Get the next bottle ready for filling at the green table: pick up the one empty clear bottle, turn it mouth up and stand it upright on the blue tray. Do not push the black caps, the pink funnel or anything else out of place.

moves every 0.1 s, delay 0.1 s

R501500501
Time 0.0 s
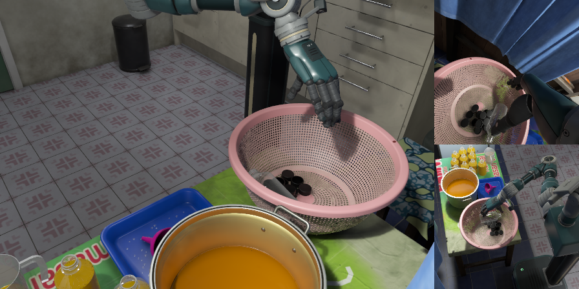C538 R550608423499600501563501422096t515488623i521606624m504606625r487607622l472604602e458563473

R500501500499498500500t500501500i500497501r500495500l500497502
R499502500498495501500t500513503i500494502m500496500e500505507
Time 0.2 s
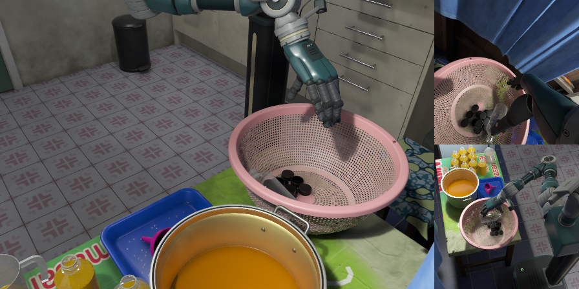C538 R550608423499600500564501423096t515488623i521605624m504606625r487605622l472604603e458563473

R498505499498491502500t500502501i500498501m500497500r500498500l500499501e500509510
R497507499497488502500t500509502i500496501r500499500l500499501e501512513
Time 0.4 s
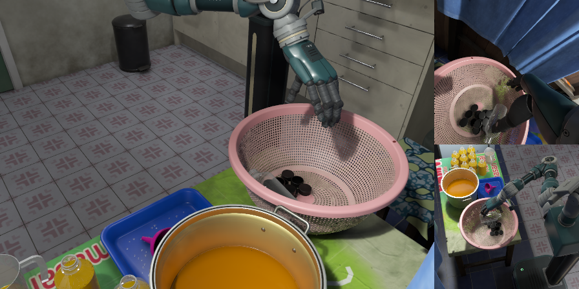C538 R549609423499600499566500425094t515494625i521602626m504604625r488602622l472602604e458564474

R496509498496486503500t500497499i500500499m500498500e500512514
R495510498495484503500e502511513
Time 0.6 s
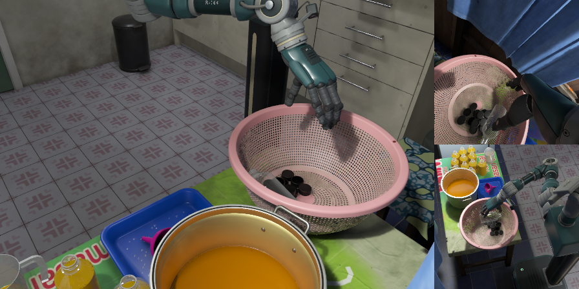C538 R548611422497600496575500434089t515496625i521598627m504603625r488602622l472601604e458567477

R495511497495482503500t500496499e503513513
R494513497495481503500e504516514
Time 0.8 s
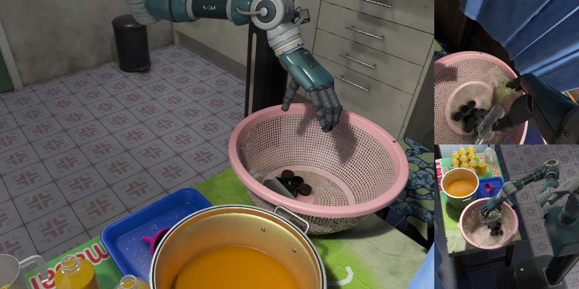C538 R547613421496600492583499444092t515493624i521597627m504602625r488602622l472601604e459570480

R493514496495481504500e504513511
R493515496495481504500e504511509
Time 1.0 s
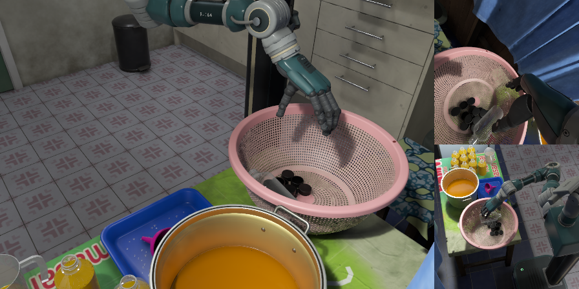C538 R545616420495599488589500455092t515492624i521597627m504602625r488602622l472601604e460573482

R493515496495481504500e502506506
R492516496495481503500e499500502
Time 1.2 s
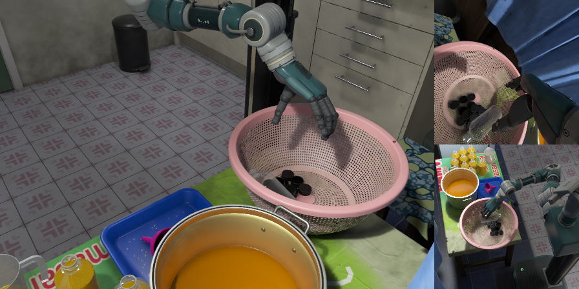C538 R544618419494599485593500464092t515492624i521597627m504602625r488602622l472601604e460573483

R491516496495481504500e499500501
R491517495495481504500e502505501
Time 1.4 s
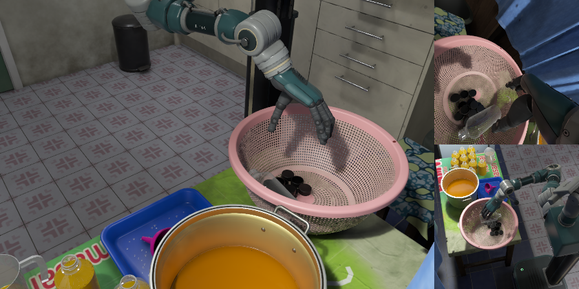C538 R542622418494598481597501477092t515492624i521597627m504602625r488602622l472601604e460574483

R492517496495480504500e502503499
R493517496495480503500
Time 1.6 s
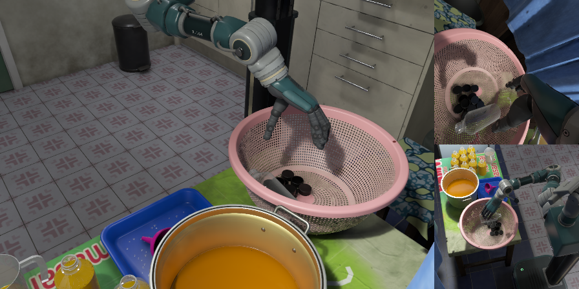C538 R540626417495597476600504494092t515492624i521597627m504602625r488602622l472601604e460575483

R493516496495480503500
R492516496495481504500
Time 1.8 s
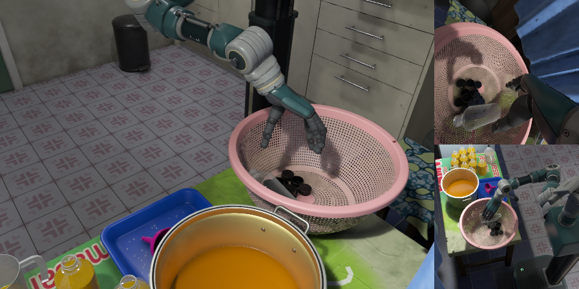C538 R539629416497596472600505508092t515492624i521597627m504602625r488602622l472601604e460574482

R492515497495481504500
R493514498495481504500
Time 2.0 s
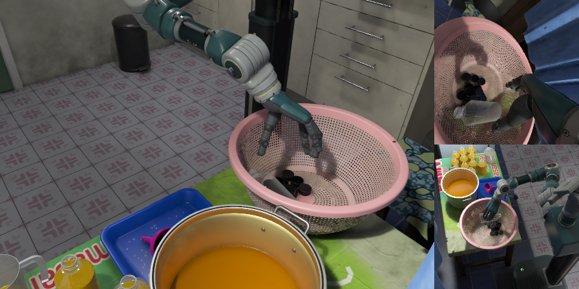C538 R537631415498595469598508518092t515492624i521597627m504602625r488602622l472601604e460573481

R494513498495482503500
R495513498495484503500
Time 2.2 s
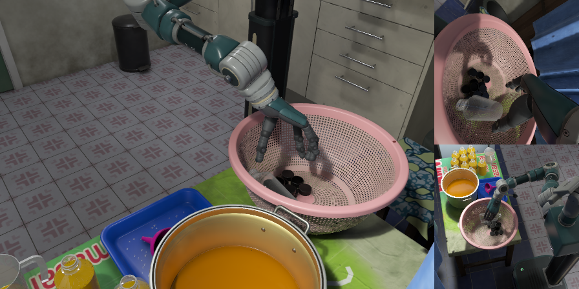C538 R536634414500594466595511531092t515492624i521597627m504602625r488602622l472601604e460572479

R496512498496486503500
R497509499497488502500
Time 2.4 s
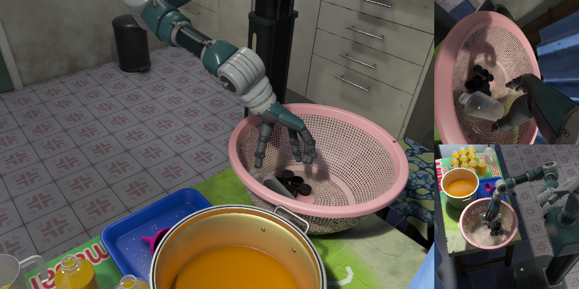C538 R535637413503593462590514542092t515492624i521597627m504602625r488602622l472601604e460571477

R498507500498491502500
R499505500498494501500
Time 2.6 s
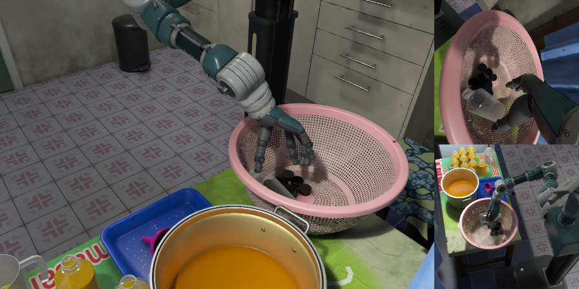C538 R534639413505592461586516548092t515492624i521597627m504602625r488602622l472601604e460571476

R500503500499497501500
R501502501
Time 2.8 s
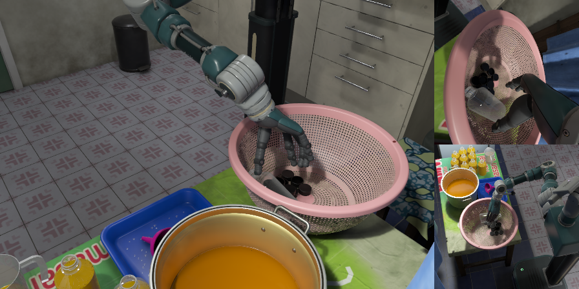C538 R534640413506592460585517550092t515492624i521597627m504602625r488602622l472601604e461571475

R501501501500499500500
hold
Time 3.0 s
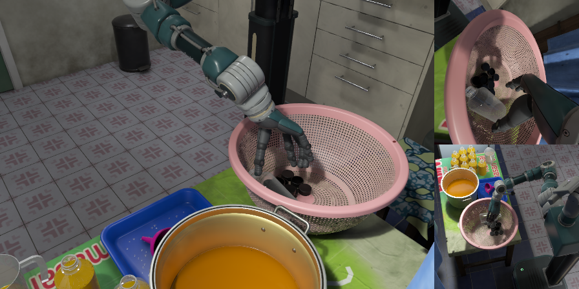C538 R534640413506592460585517551092t515492624i521597627m504602625r488602622l472601604e461571475

hold
hold
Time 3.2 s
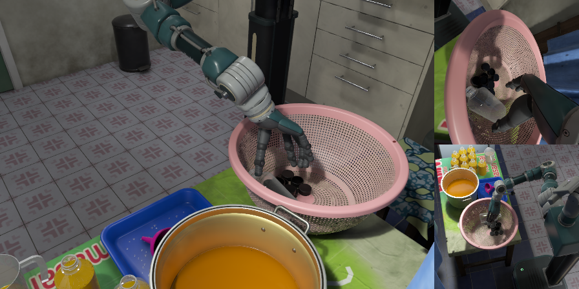C538 R534640413506592460584516551092t515492624i521597627m504602625r488602622l472601604e461571475

hold
hold
R501499501
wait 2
R501501501500500501500t500501500i500505498l500502499
R502509499500498504500t500506500i500502499m500495500r500495500l500498501
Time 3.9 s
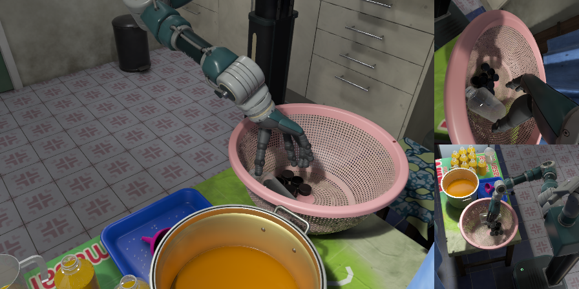C538 R534640413506592460584516551092t515492624i521597627m504602625r488602622l472601604e461571475

R502517496501496507500i500502499
R500524495501495508500t500505500i500502499m500495500r500495500
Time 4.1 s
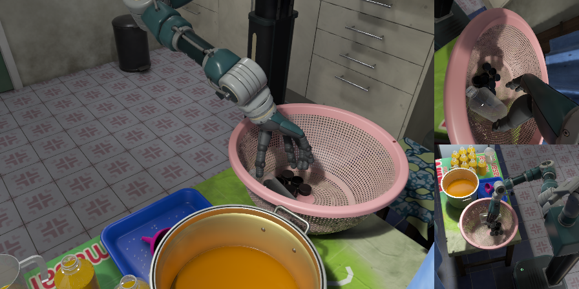C538 R535642413504592461583519552087t515496624i521596627m504599625r488599622l472601604e461570473

R498526496500496507500t500505500m500495500r500495500
R497525498500497504500t500506500i500504498m500495500r500495500l500499501
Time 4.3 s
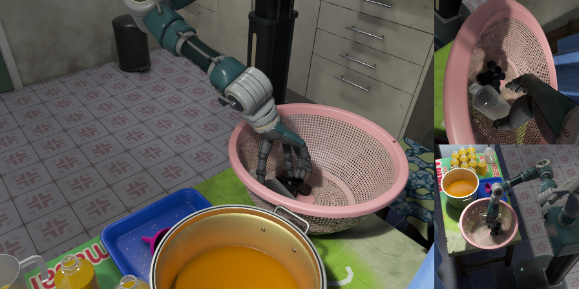C538 R534649411499592461579524556081t515499624i521595627m504596625r488595622l472599605e463570467

R496522499500498502500t500506500i500507498m500495500r500495500
R496517500t500505500i500509498m500495500r500495500l501498501
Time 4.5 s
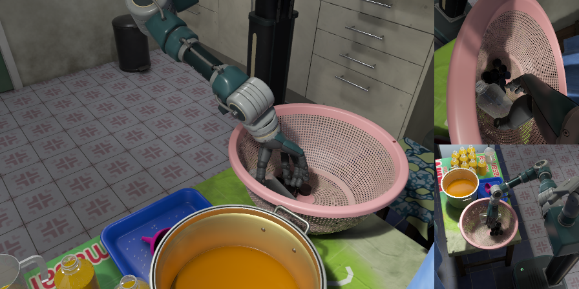C538 R534653411498592461578525557076t515503624i521595627m504593625r488593622l472599605e464571466

R497511501t500505500m500495500r500495500l501495502
R499506501t500505500m500495500r500495500l500495502
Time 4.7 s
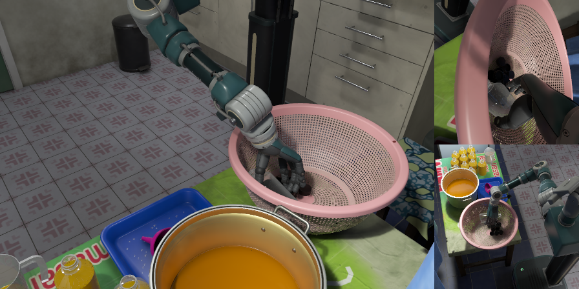C538 R533656411498592461578526557075t515505624i521601626m504590625r488590622l472597606e465572466

Rt500505500m500495500r500495500
Rt500505500m500495500r500495500l500497501
